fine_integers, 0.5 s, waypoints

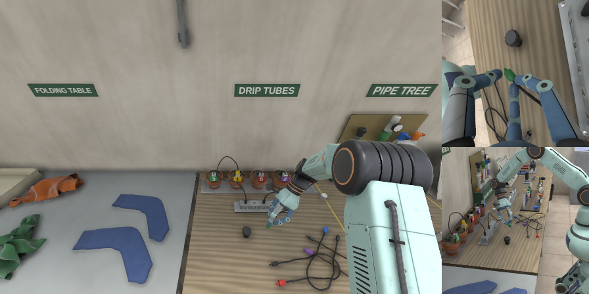R 440 -9 909, -33 47 -82, 58 -59 -57, 19, tips 0 -34 147, 8 3 146, -10 3 146. Base. Camera 60 210 1550, 82 0 -58, 0 -100 0
43983,-888,90881,-23708,-9258,1882,1900,0,-3400,14655,793,265,14589,-963,319,14599,0,0,0

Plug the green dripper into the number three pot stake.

46807,-1550,98402,-25553,-12340,-726,449,0,-3380,14637,212,70,14299,-538,336,14418,10,-3,0
